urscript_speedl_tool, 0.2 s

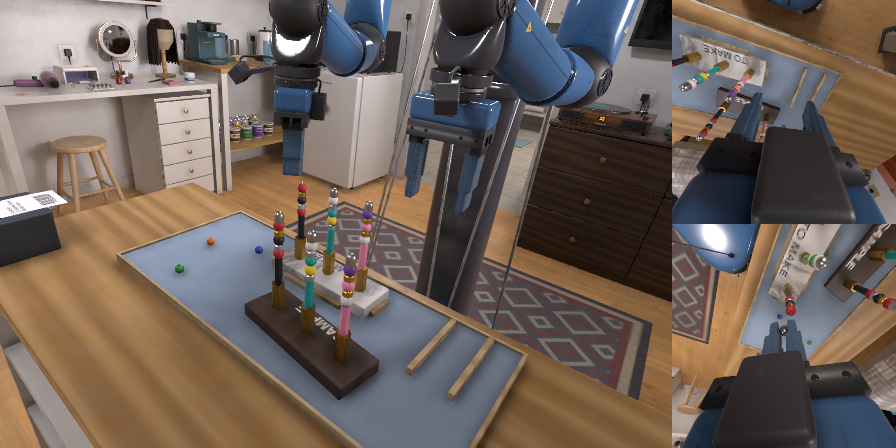R -53 213 623, -1 100 0, -3 0 -100, 11. L 148 193 495, 0 100 0, 83 0 -55, 59. Base. Camera 404, 3 45 89, 100 -7 0

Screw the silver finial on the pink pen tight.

speedl(in_tool([0.061, 0.041, -0.049, -0.03, 0.02, 0.18]), a=5) # right
rq_move(233) # right
speedl(in_tool([-0.001, 0.003, -0.001, 0.02, 0.01, 0.01]), a=5) # left
rq_move(0) # left
set_base([0.000, 0.000, 0.00])
